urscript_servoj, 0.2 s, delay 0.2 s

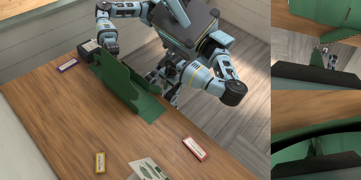R joints 136 27 -101 95 92 -79 66, 566 -109 16, 12 1 -99, 2 -100 0, 2. L joints 139 49 -98 137 96 -85 88, 369 180 31, 1 1 -100, 1 -100 -1, 0. Torso joints 257. Base. Camera 1018 525 939, -44 -40 -81, -73 67 7
servoj([2.3664, 0.4748, -1.7713, 1.6567, 1.6056, -1.3847, 1.1576]) # right
rq_move(249) # right
servoj([2.4233, 0.8508, -1.7170, 2.3915, 1.6762, -1.4886, 1.5382]) # left
rq_move(255) # left
set_torso([0.257])
set_base([0.000, 0.000, 0.0000])

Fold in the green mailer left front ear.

servoj([2.3363, 0.4639, -1.7823, 1.6179, 1.6142, -1.3754, 1.1265]) # right
rq_move(255) # right
servoj([2.4037, 0.7469, -1.7265, 2.1534, 1.6839, -1.4821, 1.4034]) # left
set_torso([0.256])
set_base([0.000, 0.000, -0.0005])
